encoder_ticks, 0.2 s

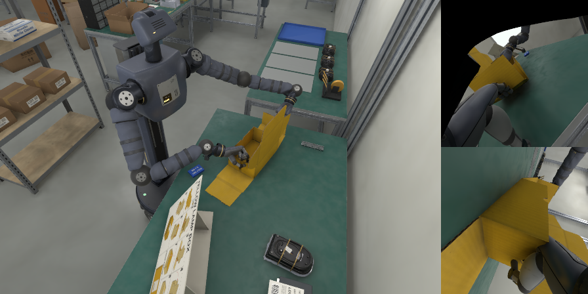R joints 35 24 -62 107 -3 -42 -28, 577 21 869, 91 -7 -40, 8 100 1, 0, tips 17 37 107, 20 51 108, 6 46 63, -10 42 56, -22 42 51. L joints 47 45 -22 42 101 -105 -102, 530 410 841, 1 -34 -94, -1 94 -34, 96, tips 15 10 122, 21 -110 120, 4 -111 120, -12 -112 119, -28 -109 99. Torso joints 659. Base. Camera 911 -683 1797, -40 56 -72, 80 60 2
2449,2321,1344,3263,2019,1572,1734,0,17,37,107,20,51,108,6,46,63,-10,42,56,-22,42,51,2587,2558,1794,2522,3196,849,882,96,15,10,122,21,-110,120,4,-111,120,-12,-112,119,-28,-109,99,659,0,0,2048

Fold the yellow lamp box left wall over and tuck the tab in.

2422,2317,1350,3247,1963,1600,1741,0,19,46,101,21,42,102,7,46,62,-11,42,56,-22,42,50,2598,2539,1808,2480,3221,824,872,96,15,7,122,21,-107,121,4,-111,121,-12,-110,120,-28,-108,100,658,0,0,2048
